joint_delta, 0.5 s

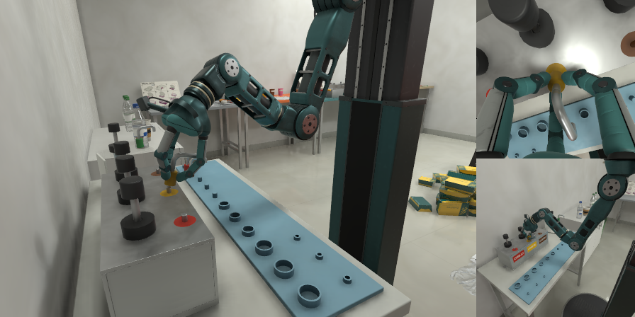R joints -6 15 114 16 -74 147, 563 67 174, 36 -5 -93, -75 -61 -26, 18, tips 0 -16 152, 15 9 152, -15 9 152. Torso joints 698. Base. Camera 661 612 376, -40 -86 -31, -90 43 -4

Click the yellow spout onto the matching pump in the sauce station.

R502543442500463511486t500515492i484487490m515489491 B500500500
